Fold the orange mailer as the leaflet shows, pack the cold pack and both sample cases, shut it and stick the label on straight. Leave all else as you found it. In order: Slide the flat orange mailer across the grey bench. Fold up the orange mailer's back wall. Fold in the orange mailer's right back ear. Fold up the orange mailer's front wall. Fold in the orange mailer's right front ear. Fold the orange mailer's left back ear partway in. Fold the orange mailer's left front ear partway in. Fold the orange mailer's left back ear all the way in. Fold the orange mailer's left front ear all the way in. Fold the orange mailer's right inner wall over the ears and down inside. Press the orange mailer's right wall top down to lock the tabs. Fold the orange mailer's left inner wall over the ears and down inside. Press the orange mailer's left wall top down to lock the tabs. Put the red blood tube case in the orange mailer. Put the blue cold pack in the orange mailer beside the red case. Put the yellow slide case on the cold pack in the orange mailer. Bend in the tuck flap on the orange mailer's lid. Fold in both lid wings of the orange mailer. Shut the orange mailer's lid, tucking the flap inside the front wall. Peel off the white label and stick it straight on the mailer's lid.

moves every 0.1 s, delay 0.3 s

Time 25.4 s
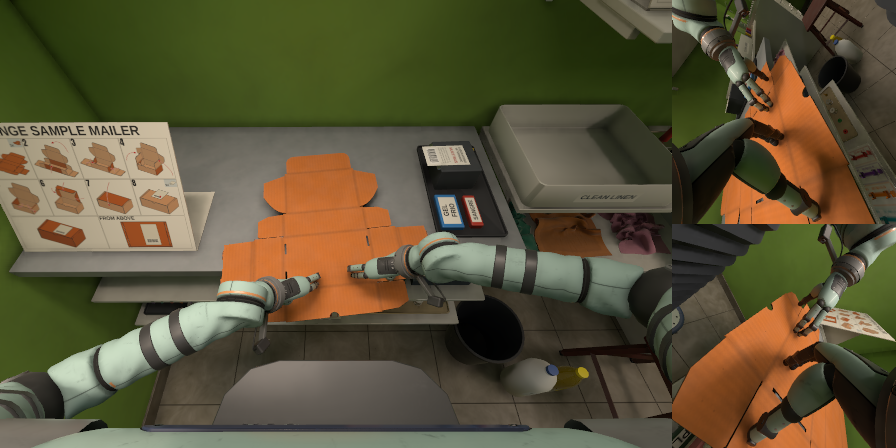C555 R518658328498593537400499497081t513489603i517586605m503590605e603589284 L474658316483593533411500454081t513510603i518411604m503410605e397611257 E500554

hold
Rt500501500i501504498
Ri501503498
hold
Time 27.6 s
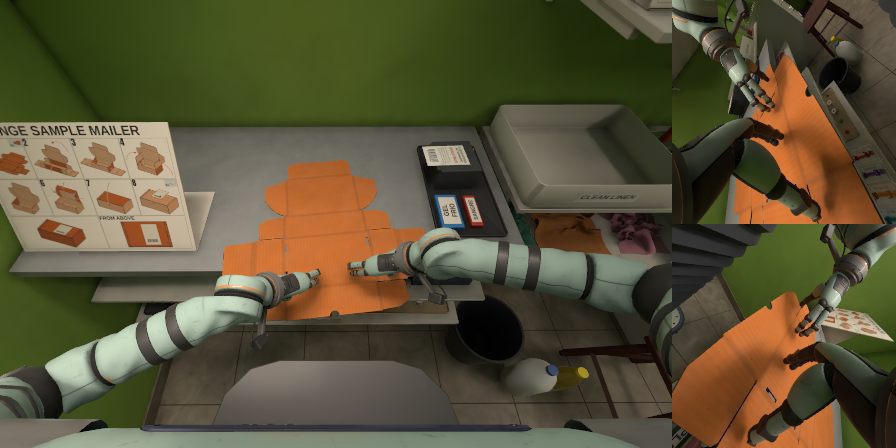C555 R519655329499593537400500497081t513489603i518588604m503590605e603588286 L474654318483593533411500455081t513510603i518411604m503410605e397610259 E500554

R492499529501508500500 L491499538500507500500
R496498516501505500500 L495498521500504499500
L499498504
L500498498501500500500
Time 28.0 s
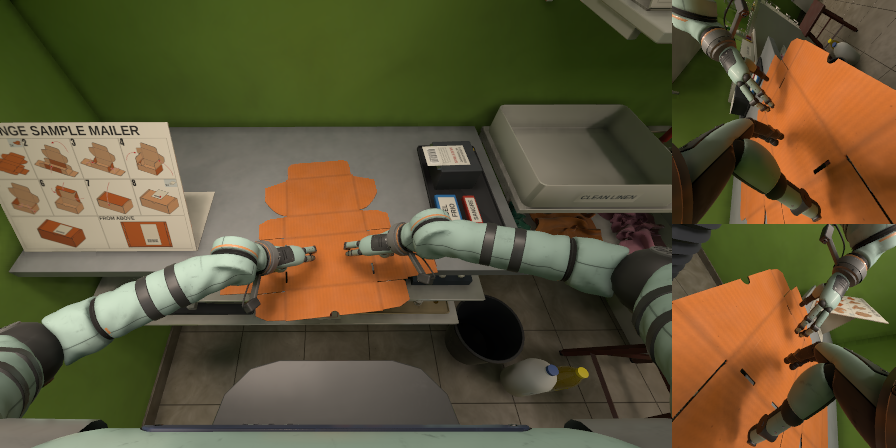C555 R516653340502593537400500507081t513489603i518589604m503590605e598588291 L471653334486593534407499464081t513510603i518411604m503410605e395602272 E500554

hold
hold
hold
hold
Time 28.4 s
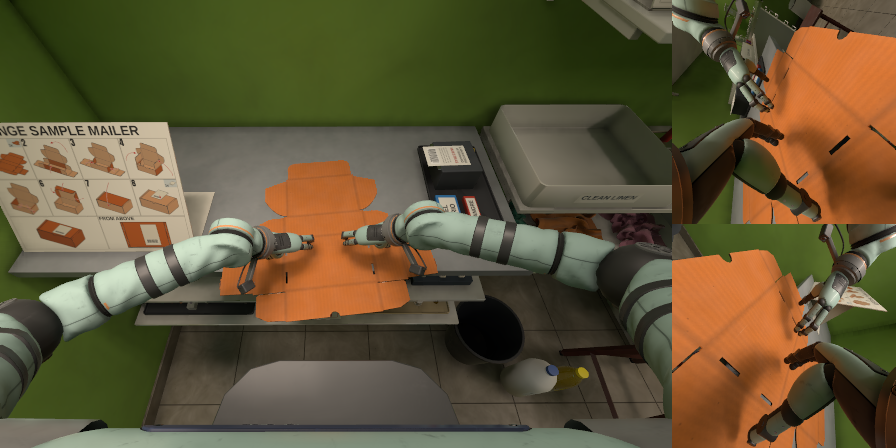C555 R515653344504593537401500511081t513489603i518589604m503590605e596588291 L470653339488593535406500467081t513510603i518411604m503410605e394599276 E500554

hold
hold
hold
hold
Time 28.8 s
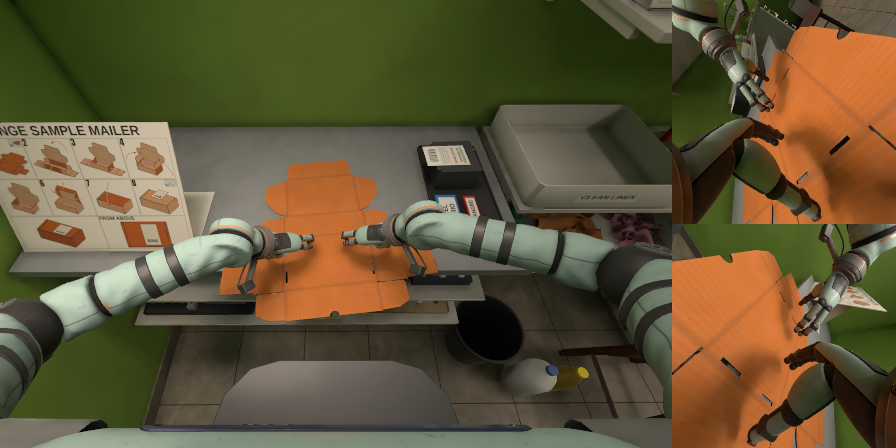C555 R515653345504593537401500511081t513489603i518589604m503590605e596588292 L470653340488593535406500467081t513510603i518411604m503410605e394599276 E500554

hold
hold
hold
hold
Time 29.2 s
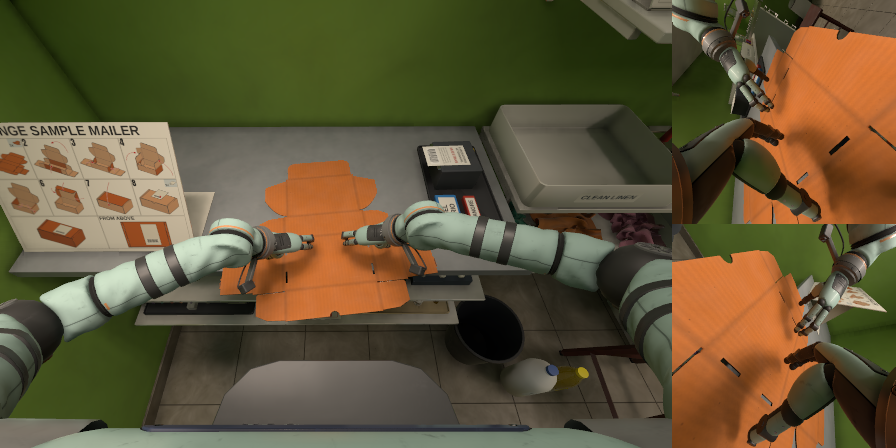C555 R515653344504593537401500511081t513489603i518589604m503590605e596588292 L470653339488593535406500467081t513510603i518411604m503410605e394599276 E500554

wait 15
R500500499 L500500499
R499506499 L500506498
R498513498 L499513498
R499513498 L499513499
R500510499 L500510499
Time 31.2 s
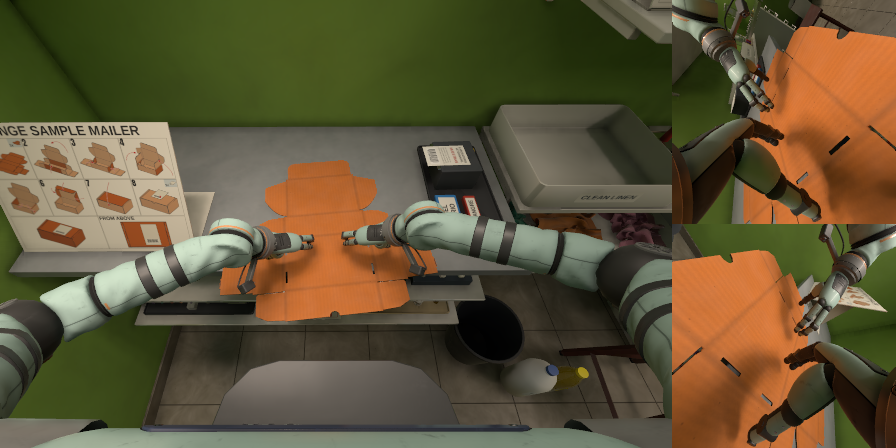C555 R515653345504593537401500511081t513489603i518589604m503590605e596589292 L470653339488593535406500467081t513510603i518411604m503410605e394599276 E500554

R501506499500501500500 L500506500500502500500
R502505500500503499500i502499500 L501505504499503501500
R503505500499505499500 L501505507499504501500
R504505500499505499500t504500500i503498501 L502505509499505501500
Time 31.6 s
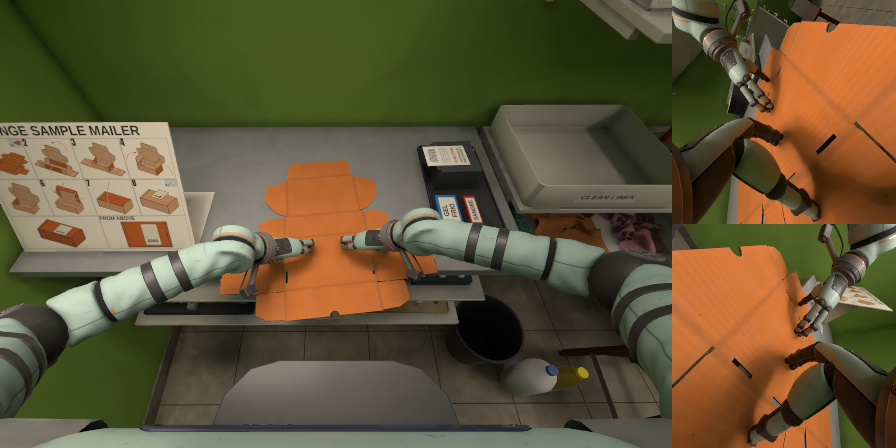C555 R514658345503593538401499511081t512489603i516590604m503590605e594591292 L470658340488593536406501467081t513511603i516411604m503410605e395601276 E500554

R504504500499505499500i503497502 L502505509499505502500i503500500
R505504500499506499500t506500500i504495502 L503505509500505502500t500497501i504500500
R505504499500505499500t507500500 L503504508500504502500t500496502
R505504500500504499500t508500500i502494502 L502504507499503502500i504502501
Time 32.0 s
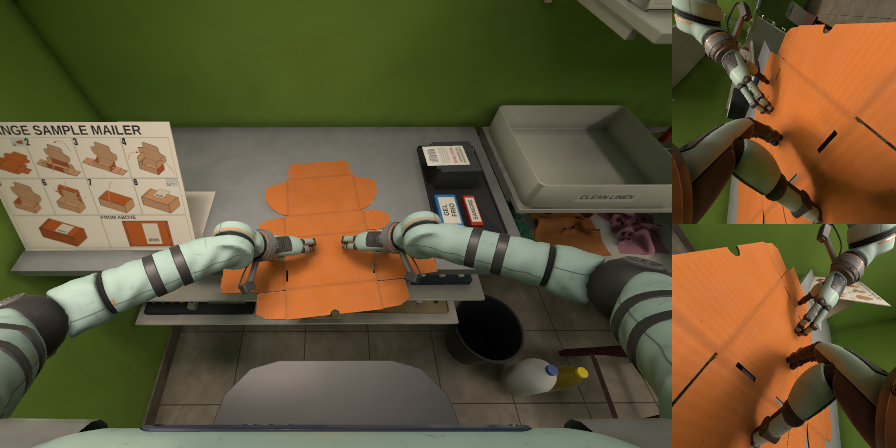C555 R515658345505593537401498516081t509490603i516592603m503591605e594593290 L471658342491593536404502473081t513513602i516411604m503410605e396598280 E500554

Ri502494502 L502504505499502502500t499495502
Rt508501501i502493503 Li503503501
Rt509502501i501493503 Lt499495501i503503501
R504505500t509504502 Lt500496501i503503501
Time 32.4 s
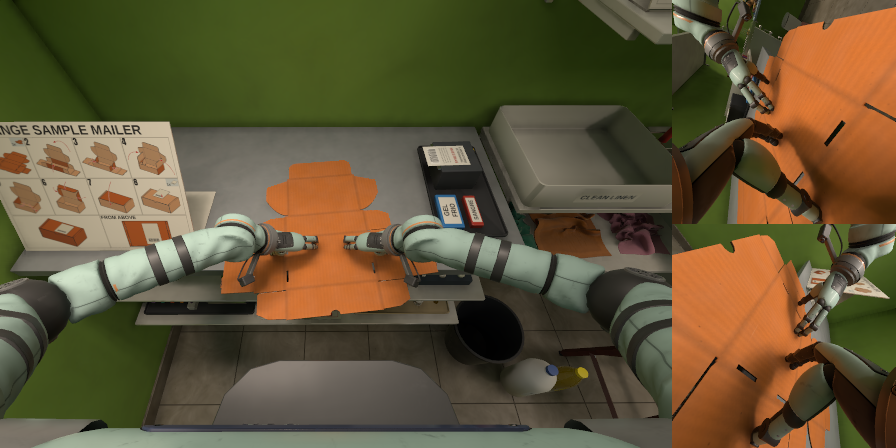C555 R517658344507593537403499523081t510490602i518592603m503590605e595596287 L472658344494593537402502479081t513512603i517409603m503410605e397596284 E500554

Rt509505502i501492503
Rt510506502i501491503 Li502504501
hold
Rt511506501i501490503 Lt501497501
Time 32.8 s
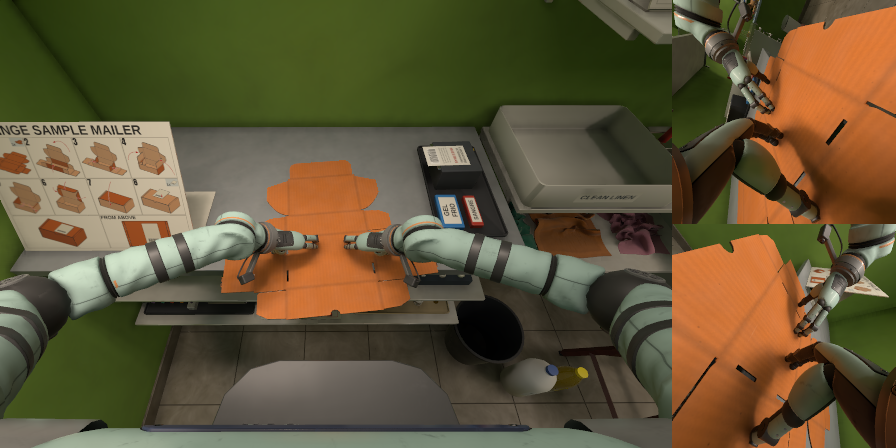C555 R517658344508593537403499523081t511490603i518592603m503590605e595596287 L472658345494593537402502480081t512510603i518410604m503410605e397595284 E500554

R503505500499502499500t511505501i501489504 Li502506502
R503505499499503499500t511503500i501488504 L501505503500502502500t502497501i502508503
R503505497500505500500t510502500 L501505505500504502500i501509503
R503505496500506500500t510501500i500487504 L501505506499505503500i501509502
R504505497499506500500t510501499 L501505506499505503500
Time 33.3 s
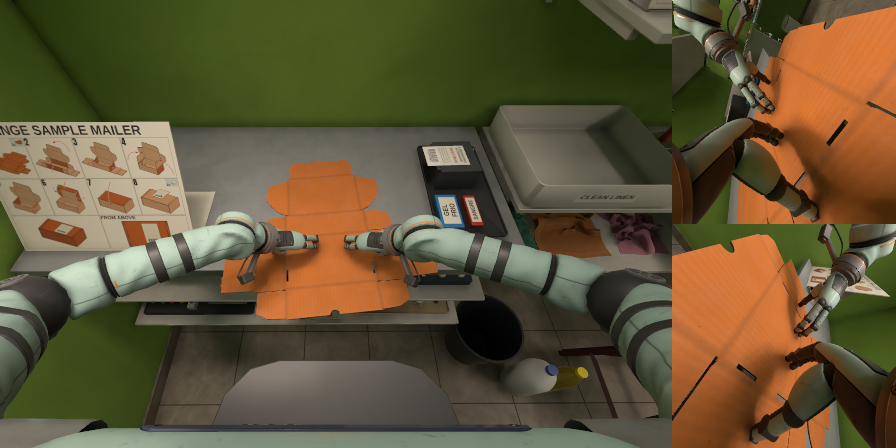C555 R517658344509593537403500524081t512492603i518593603m503590605e595596287 L472658345494593537402502480081t512510603i518410603m503410605e396595284 E500554

R504505497499505500500 L500506507500504503500t501497500i501508502
R504505497499505500500 L500506507500503503500i501510502
Rt506501500i502492502 L500506505500502503500i500511503
Rt506501500 Lt500497501i500510502
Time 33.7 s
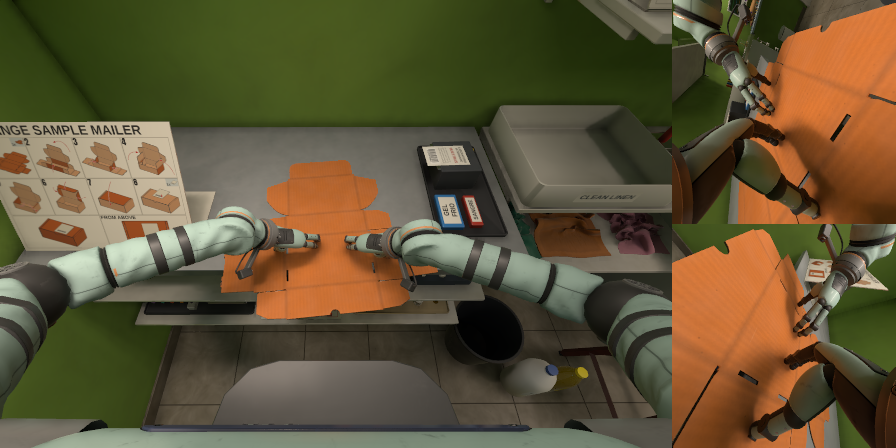C555 R517658343511593536405499530081t514492603i517588605m503590605e595599284 L473657346498593537401502488081t513509604i518414605m503410605e397592288 E500554

R502505500500501499500t501502500i502493502 Lt500497500
Rt502502500
Rt497502500 Li502509502
R502505501i503493502 L498506502t500498500i502509502
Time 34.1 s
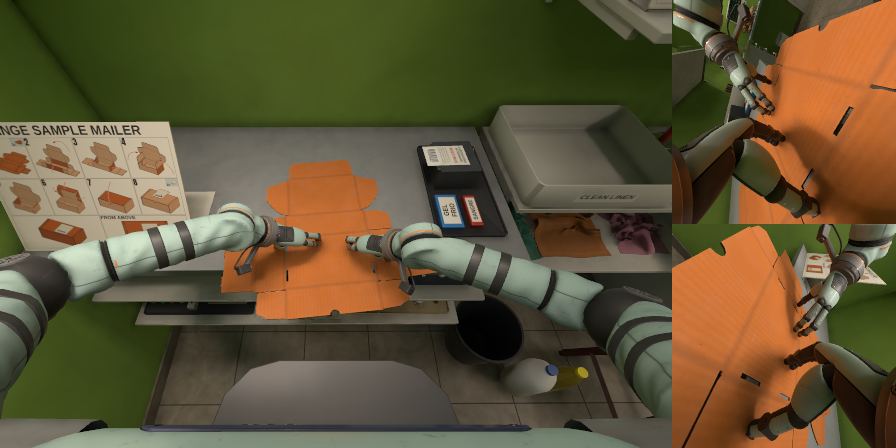C555 R517658342512593536406499534081t516492603i517588605m503590605e594600282 L473657347499593538400502491081t514508603i517416606m503410605e397591289 E500554

Rt502501500
Li503509502
Rt502501500i504493502
Rt501501500i504494502
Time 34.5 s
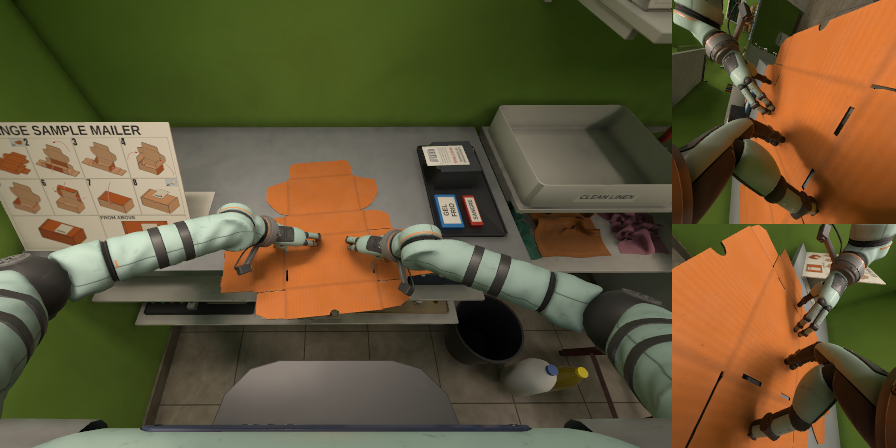C555 R517658342512593536406498535081t514493602i517588605m503590605e594601282 L473657347499593538400502491081t513507603i516416606m503410605e397591290 E500554

Rt499501500
Rt503501501
Rt502501501 Li503508501
hold
Lt501500500
Rt500501500i504495502
Rt499501500
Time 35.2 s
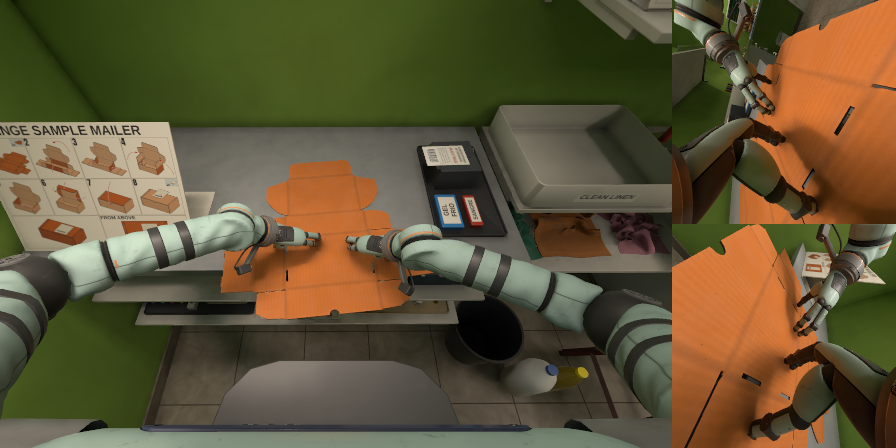C555 R517658342512593536406498535081t514493603i517588605m503590605e594601282 L473657347499593538400502491080t513506603i517417606m503410605e397591290 E500554

Rt502500500 Li503509502
Ri504496501
Rt501501500 Li503510502
Rt501501500
Ri504497501 L498506501499500503500
Rt499502500i504498501
Rt502501500
Ri504498501
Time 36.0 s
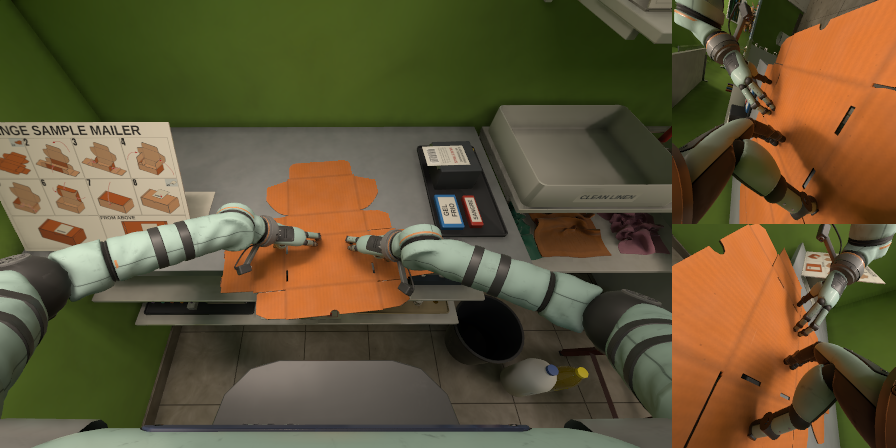C555 R517658342512593536406498535081t514492602i518587605m503590605e594601282 L473657347499593538400502491081t513507603i517417606m503410605e397591289 E500554

Rt501501501
Rt501501500i504498501
Rt499501500
Rt503501500
Rt502501500
Rt502501501
hold
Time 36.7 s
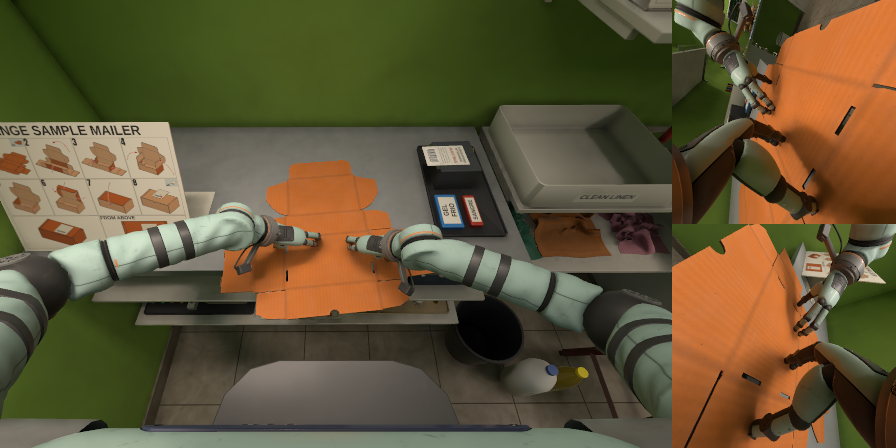C555 R517658342512593536406498535081t514493602i518589604m503590605e594601282 L473657347499593537400502491080t513507603i517417606m503410605e397590290 E500554

Rt501501501i504498501
Rt499501500
Rt502500500
hold
Rt501501500i504499501
hold
Rt499501500
Rt503501500
Rt502501500
hold
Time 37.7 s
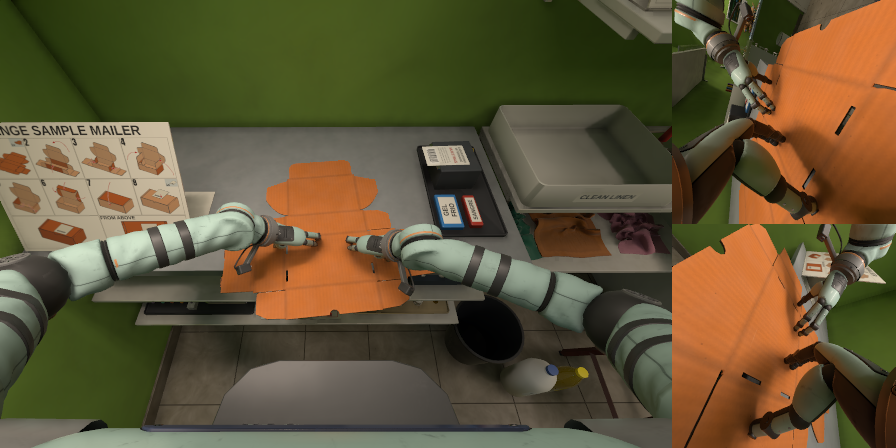C555 R517658342512593536406498535081t514493602i518588604m503590605e594601282 L473657347499593537400503491080t513507603i517417606m503410605e397590290 E500554

hold
Rt501501500
Rt499501500
Rt502501500i504500500
hold
Rt501501501 Li503510502
hold
Rt499501500
Rt503501500
Rt502501500
L497500500499499503500
R501503500 L495491499499498502500i503509501
Rt501501501 L488487490497492498500t499503501
Rt499501500i503500500 L478489476494482492500t499504501i499494499
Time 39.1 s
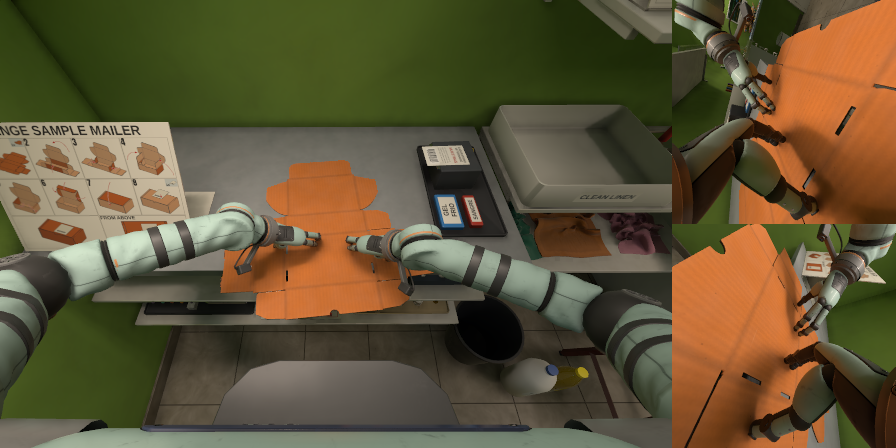C555 R517658342512593536406499535081t514493602i518589604m503590605e594601282 L473657347499593537400503491080t513507603i517417606m503410605e397590290 E500554

Rt502501500 L471493467492476489500i498487498
Rt501501500 L468495465492475488500i498487498
Ri502500500 L468495465492475488500
Rt501501500 L468495465491474487500i499497499
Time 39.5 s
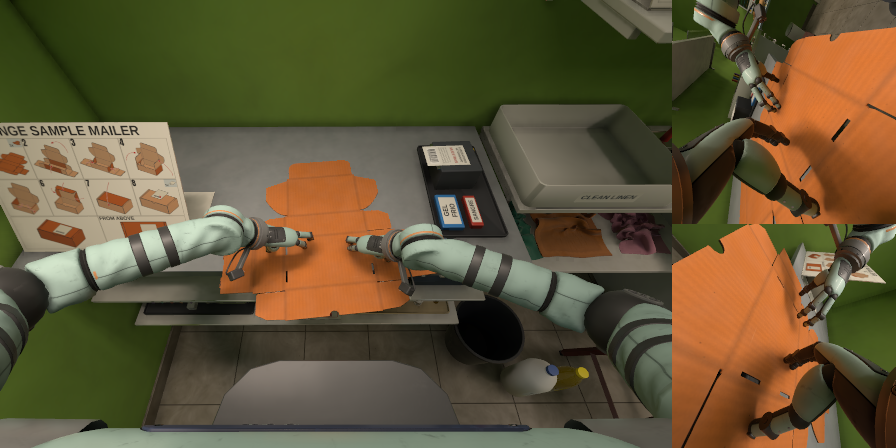C555 R517658341512593535406499535081t515493602i519589604m503590605e594600281 L469654343498594534402505481078t513509603i520426607m503410605e390591281 E500554

Rt499501500 L471499468492476488500
Rt502501501 L475503473494479490500
L483508485496486494500
L492514499498494498500
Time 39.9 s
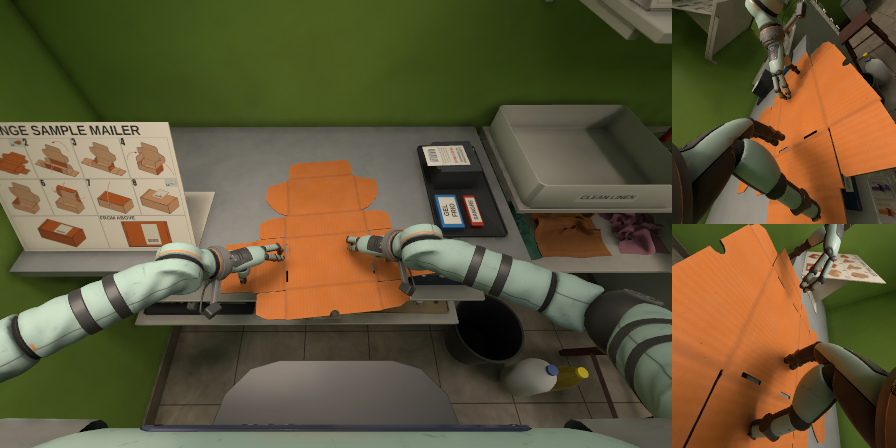C555 R517658341512593536406499535081t515493602i518589604m503590605e594600281 L454652326507598520422518440081t513510603i518413605m503410605e379595257 E500554

Rt502501500i502501499 L498512511499499500500
Rt499501500 L499505517500501500500
Rt502501500 L499500517500503500500
R501503500 L498499516500505500500
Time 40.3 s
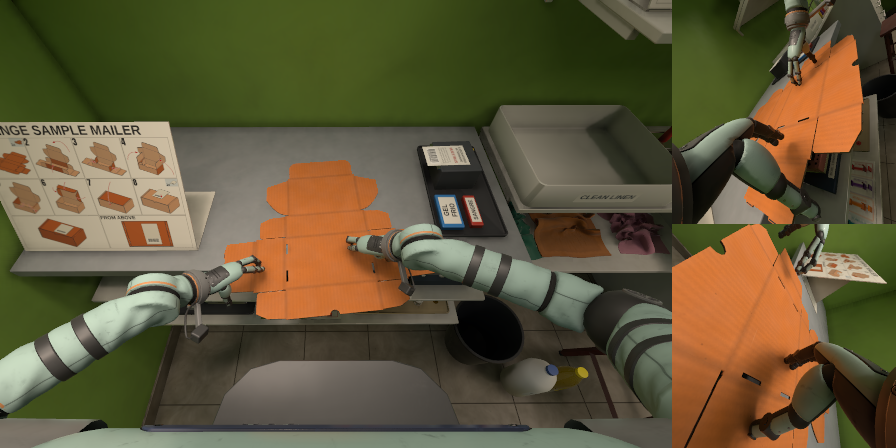C555 R517658342512593536406499535081t514493603i518589604m503590605e594601282 L446656320513598516438521424081t513510603i518411604m503410605e379597244 E500554

Rt502501500 L497499516500505500500
Rt500501500i503501499 L498499516500505500500
Rt498501500i504502499 L498498512500504500500t498499500
Rt501501500
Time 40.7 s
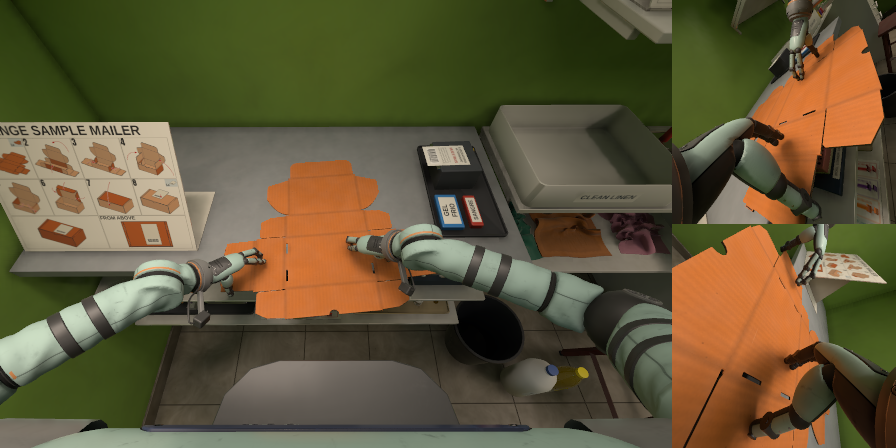C555 R517658342512593536406499535081t515493602i517588604m503590605e594601281 L445657326514598515435521427081t514511603i518411604m503410605e378594252 E500554

R502496499499499500500i504503498 L501493498t497498500
R502485499499500501500t500503502i504500499m500499500 L501485493
R505479500496504506500t498510503i500493500m500494500 L513484493501502503500
R512481501491509513500t497509502i498488500m500488500 L531490496503506508500t500501500
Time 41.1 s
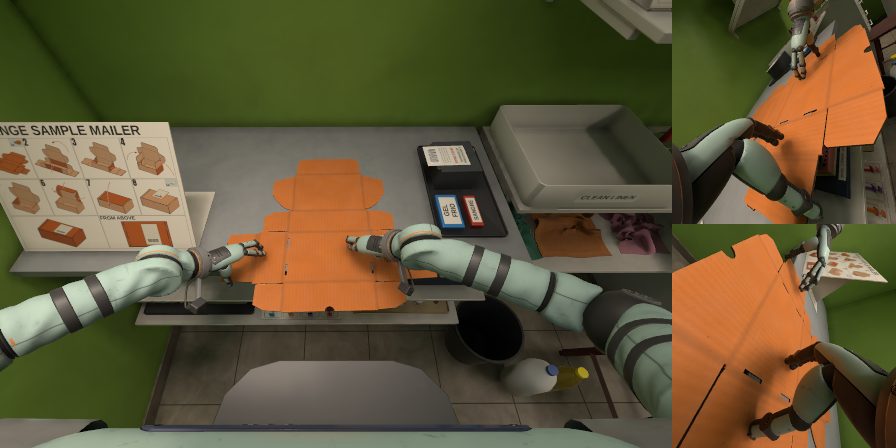C555 R517658342513593535406499535081t515492602i517589604m503590605e594601281 L445657331515598514431521430081t514512603i518411604m503410605e377590260 E500554

R516485502487513518500t498505501i498489500m500488500 L544495500505508512500t501501500
R518487503486514520500t499501500i499496500m500489500 L550497502506508513500
R519487503486514521500t499502500i500496500m500495500 L552497502506509513500
R518488502485515521500t500503500m500497500 L552498502505509513500
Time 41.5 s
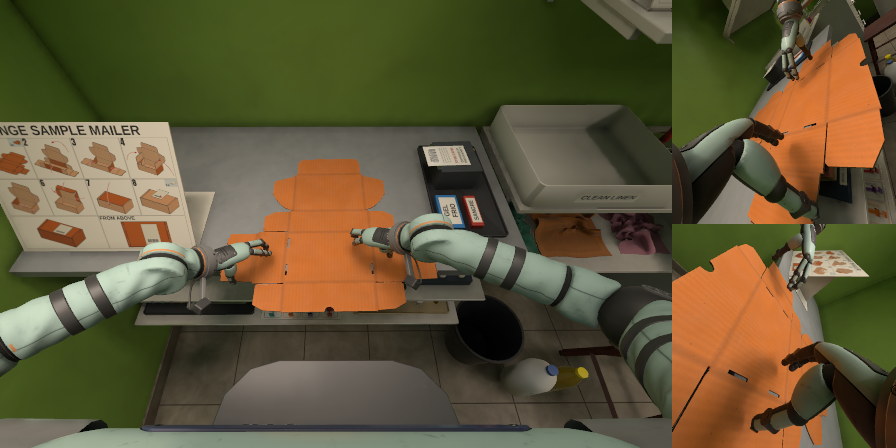C555 R520651341505596528409493542070t514500605i519581605m503584605e599597281 L451652329510598516427518434081t512510603i518411604m503410605e379593259 E500554

R517488502485515521500t500504500 L549501501505508512500
R516488502486515520500t501513500i500491500m500494500 L543504500505508511500
R516488501486515520500t500501500i500499500m500499500 L530504500504506508500
R517489501486514521500t500499500i500502500 L512501499
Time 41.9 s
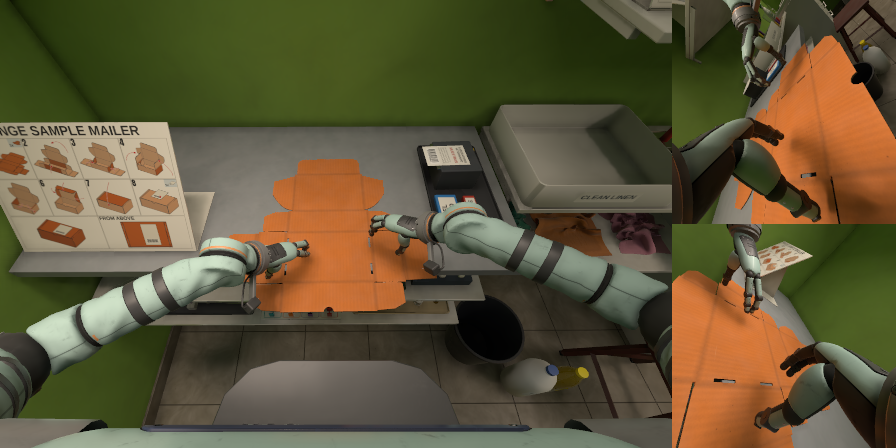C555 R526646342478597507426479564059t513503605i518574605m503574605e606592277 L472652331493597524417507445081t513511603i518411604m503410605e394604268 E500554

R517489501486514521500i500504500
R515489501486515521500
R515490500485515521500
R515490500485515520500
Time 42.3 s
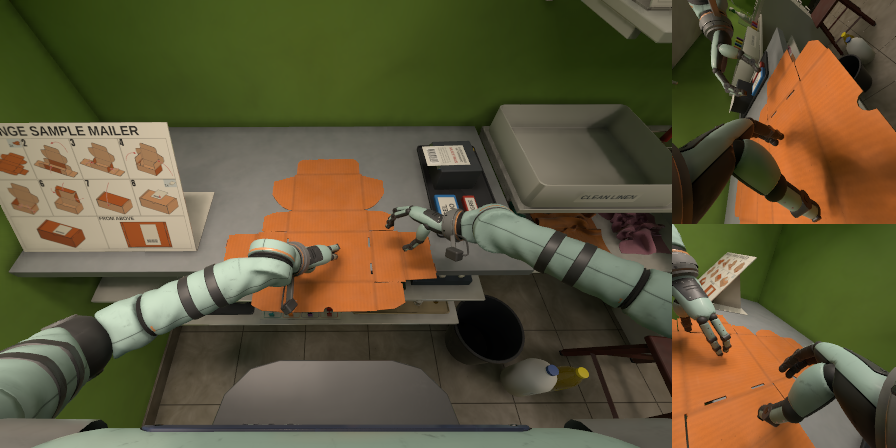C555 R533641343449586495450476583052t513508605i518571605m503572605e612589273 L485653331483594530412500452081t513511603i518411604m503410605e406609274 E500554

R514491503485514519500
R512492507484513517500
R508495511481511513500
R504497517479509510500
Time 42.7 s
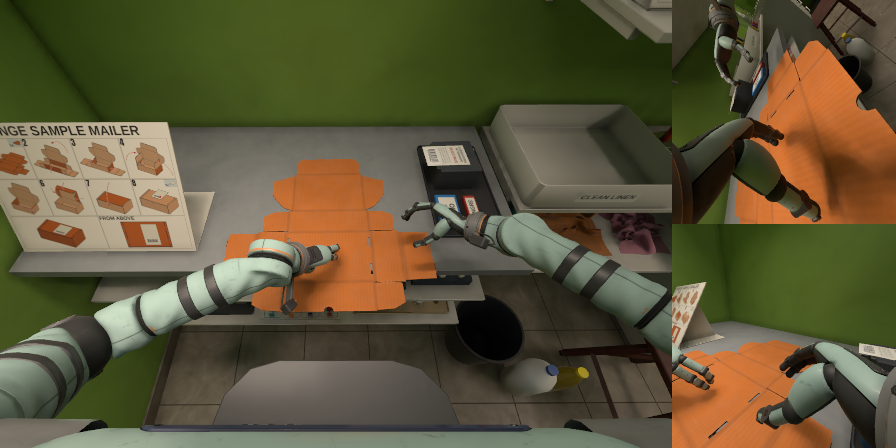C555 R539637344426567492475483595054t513506605i518573605m503573605e614592264 L485653331484594530412500452081t513511603i518411604m503410605e406609274 E500554

R501499523476507507500
R498501528474504503500
R496503532473502501500
R495505535472501499500
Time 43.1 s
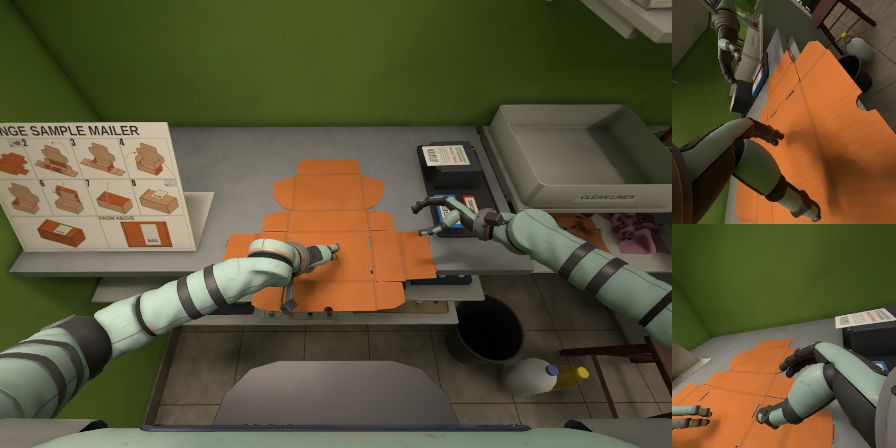C555 R543634349410544492496511599054t513506605i518573605m503573605e614590267 L485653331484594530412500452081t513511603i518411604m503410605e406609274 E500554

R494505535472500498500
R494503534474500498500
R495502526479500499500e445499537
R497501511489500499500e465502519
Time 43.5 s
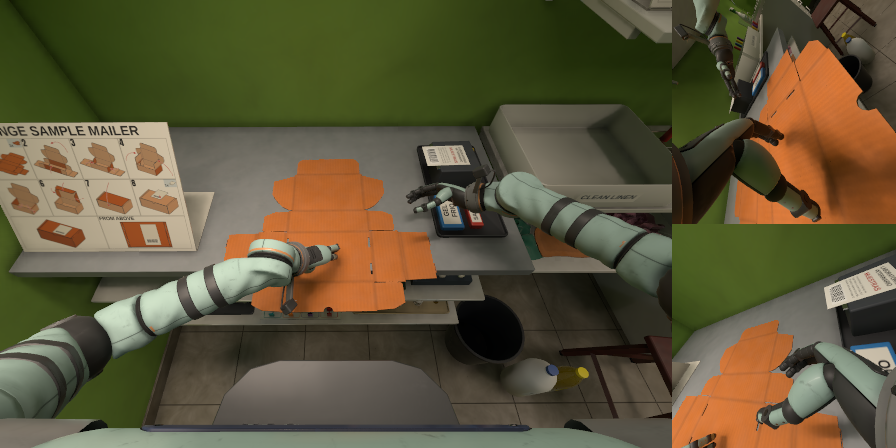C555 R542635363408534479498551586054t513506605i518573605m503573605e605583287 L485653331484594530412500452081t513511603i518411604m503410605e406609274 E500554

hold
L501499498
hold
hold
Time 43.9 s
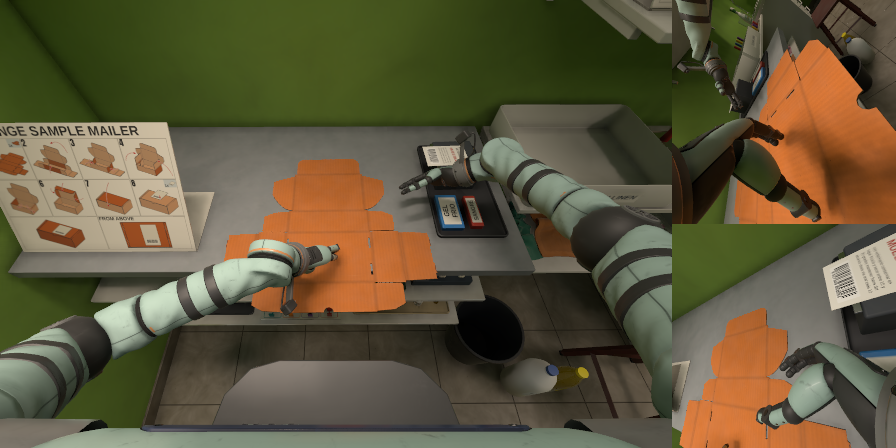C555 R540637373409526469498575567054t513506605i518573605m503573605e587582301 L485654331484594530412500452081t513511603i518411604m503410605e407609273 E500554

hold
L498499500
R499498499 L498499500
hold
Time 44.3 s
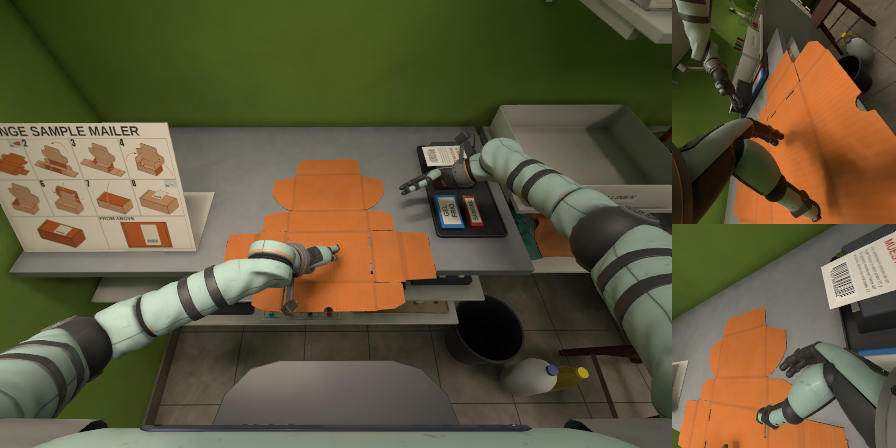C555 R540637373409527469499574567054t513506605i518573605m503573605e586582302 L485654331484594530412500452081t513511603i518411604m503410605e406609274 E500554

hold
hold
R497498499 L499506499
R495498500 L499512499500499500500
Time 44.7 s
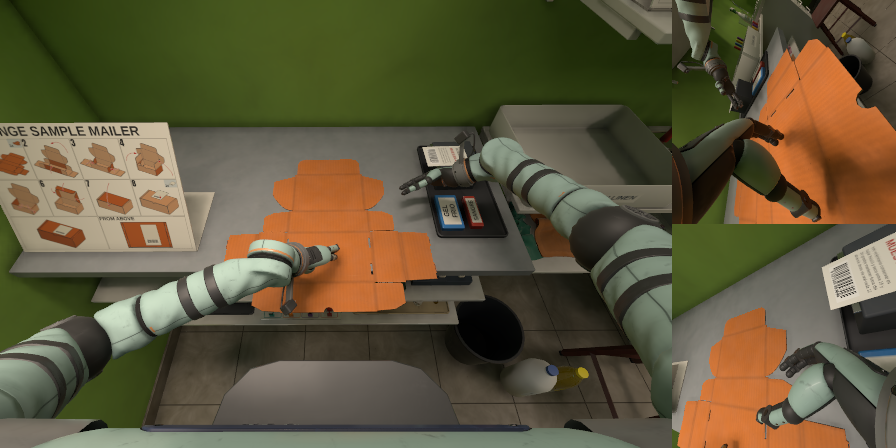C555 R540637373409527469499574567054t513506605i518573605m503573605e587582302 L485654331484594530412500452081t513511603i518411604m503410605e406609274 E500554

R496498499500499499500 L499512499
L499509499501500500500
R500498499500500500500 L499505498505500501500
L499505498509500501500
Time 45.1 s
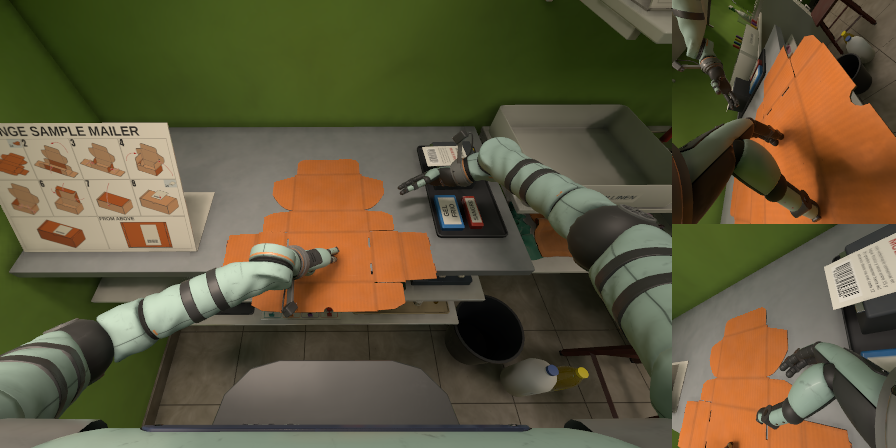C555 R539637374409527469499574567054t513506605i518573605m503573605e586582302 L485658331484594530412500452081t513511603i518411604m503410605e407609273 E500554

L498504498512500500500i502501501
L497504498513500500500
L497504498513500500500t503498501i503501500
L497504498513500500500t504498501
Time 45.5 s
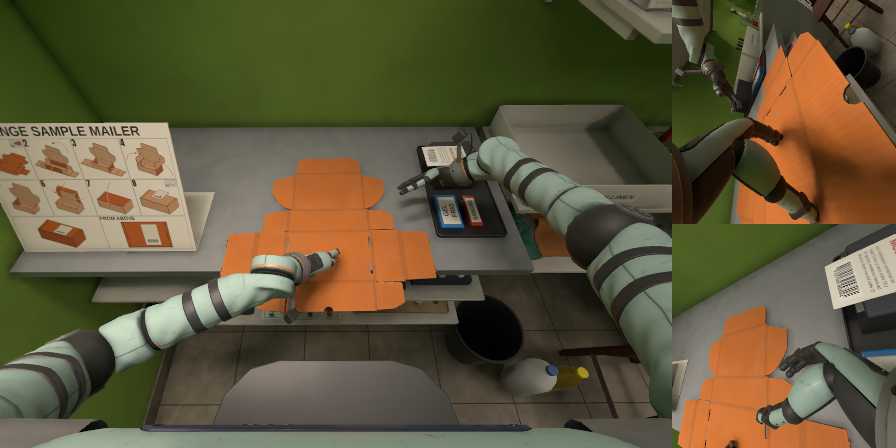C555 R539637374409527468499574567054t513506605i518573605m503573605e585582303 L485658332483591537412503452081t511512602i516411604m503410605e407612270 E500554

L497504498513501500500t504497501
L498504498512501500500t505497501
L498504499508500500500
hold
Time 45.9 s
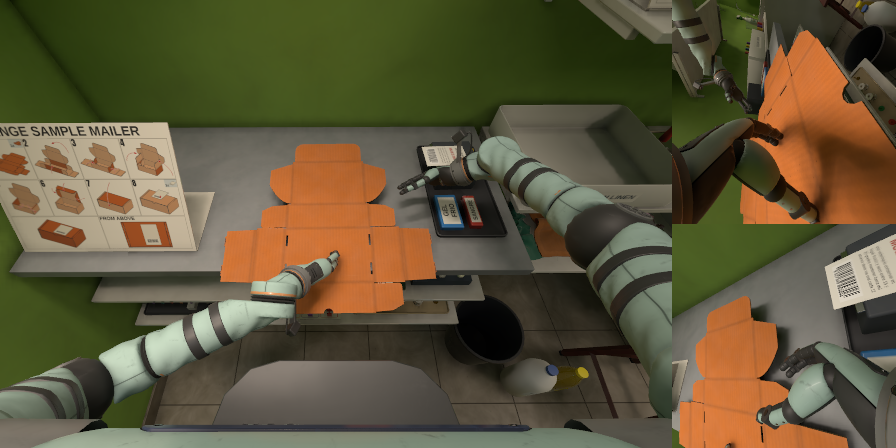C555 R539637374409527468499574567054t513506605i518573605m503573605e585582303 L485658331483581556413513453081t511512603i517410604m503410605e408615262 E500554

Lt506497501i503503501
L498503501500501499500t506496501
Lt507496501i503504501
Lt507495501
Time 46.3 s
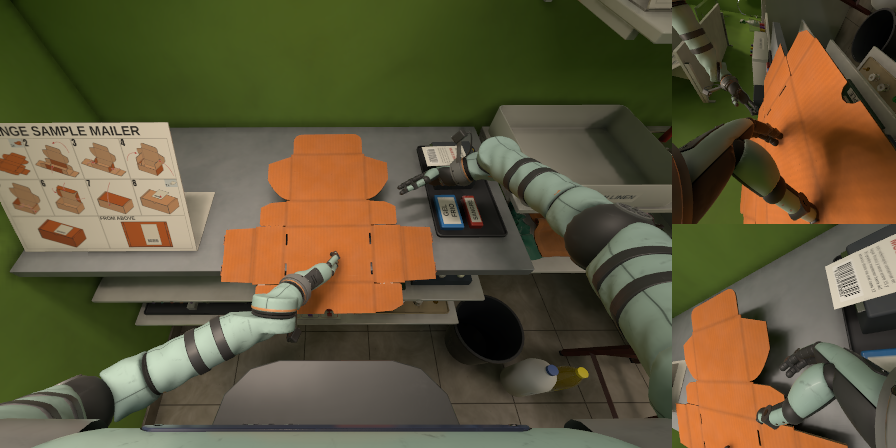C555 R539637374409527468499574567054t513506605i518573605m503573605e585582303 L485658331482576563413517454081t510512602i517410603m503410605e409618257 E500554

Lt507495501i503507502
Lt507494501i503510503
Lt508495501i502512504
Li502514504
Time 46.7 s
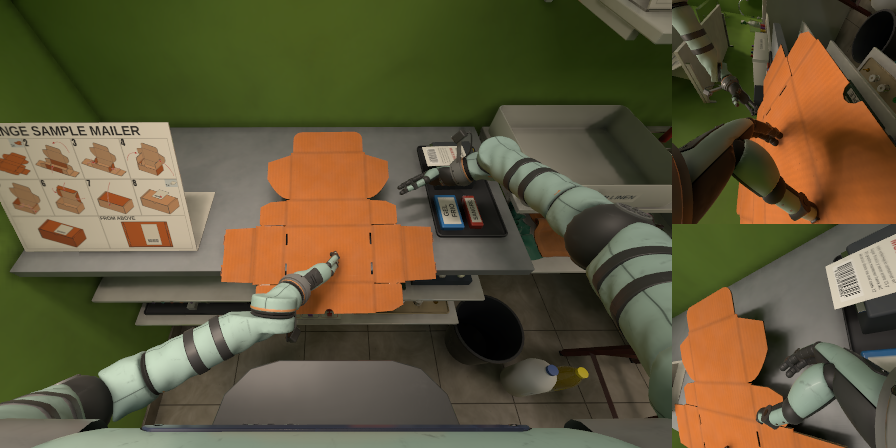C555 R539637374409527468499574567054t513506605i518573605m503573605e585582303 L485658331483576563412518455081t511511603i517409603m503410605e409617257 E500554

Lt508496501
Lt509496501i501512503
Li501511502
R499499500 Li501511502
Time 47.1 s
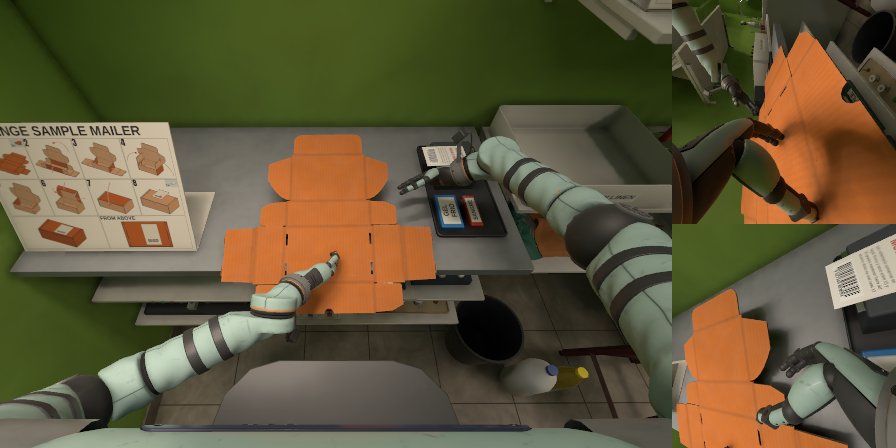C555 R539637374409527468499574567054t513506605i518573605m503573605e585582304 L485658331483576563412518455081t511511602i518413605m503410605e409617257 E500554

Lt510495501i501511502
R498500500 Li501511502
R489505498498500500500 Lt511495501
R479511496496500500500
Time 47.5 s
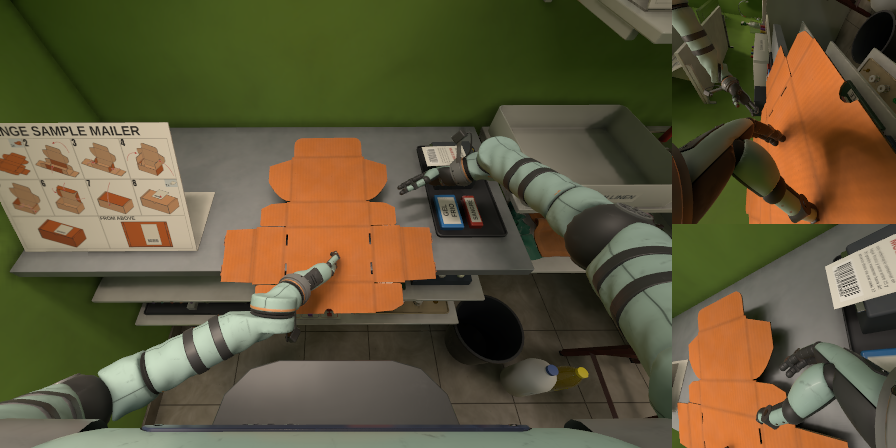C555 R539637374409527468499574567054t513506605i518573605m503573605e585582303 L485658331483576563412518455081t511511602i518416605m503410605e409617257 E500554

R475511494497500500500
R474509493498500500500 Lt512496501
R473508492 L498505502i500509502
R474507491
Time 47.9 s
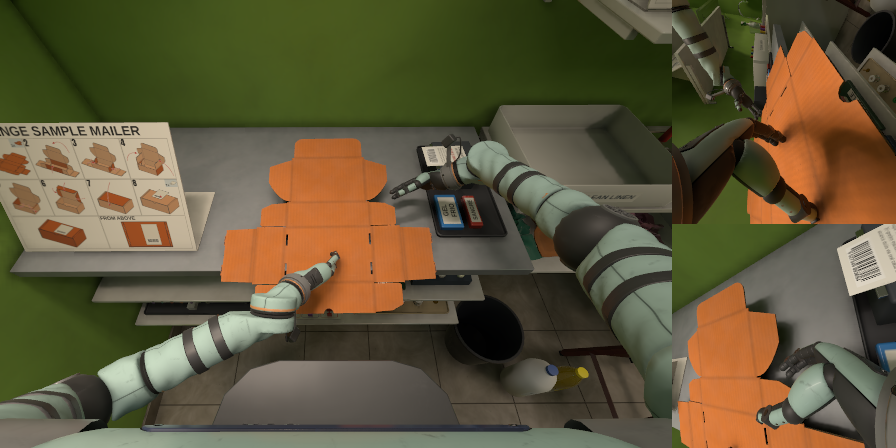C555 R533640373409526467499577564054t513506605i518573605m503573605e582583304 L485658331483576563412517455081t511511602i518417606m503410605e409617257 E500554

R473507490 Lt512495501i500508501
R475505491 Lt512495501
R483503493504500500500 L498505503496499499500t512495501i501506501
R494499497508500500500 L498506504493499500500
